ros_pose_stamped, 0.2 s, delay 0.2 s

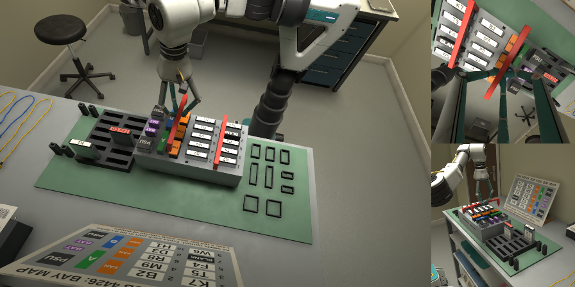R 442 -385 1020, 0 -1 -100, -2 -100 1, 6, tips 0 -18 198, 5 3 196, -5 3 196. Base. Camera 870 -250 1538, -56 -1 -83, -16 98 10
pose: {position: {x: 0.4418, y: -0.3855, z: 1.0196}, orientation: {x: 1.000, y: -0.008, z: 0.002, w: 0.004}}
gripper: {position: 0.0063}
thumb: {thumb_x: 0.0000, thumb_y: -0.0176, thumb_z: 0.1984}
index: {index_x: 0.0050, index_y: 0.0026, index_z: 0.1964}
middle: {middle_x: -0.0047, middle_y: 0.0028, middle_z: 0.1962}
base: {forward: 0.0000, left: 0.0000, turn_left: 0.000}

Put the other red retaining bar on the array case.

pose: {position: {x: 0.4403, y: -0.3352, z: 0.9946}, orientation: {x: 1.000, y: -0.008, z: 0.002, w: 0.001}}
gripper: {position: 0.0251}
thumb: {thumb_x: 0.0000, thumb_y: 0.0153, thumb_z: 0.1844}
index: {index_x: -0.0063, index_y: -0.0207, index_z: 0.1864}
middle: {middle_x: 0.0053, middle_y: -0.0192, middle_z: 0.1872}
base: {forward: 0.0000, left: -0.0001, turn_left: 0.000}
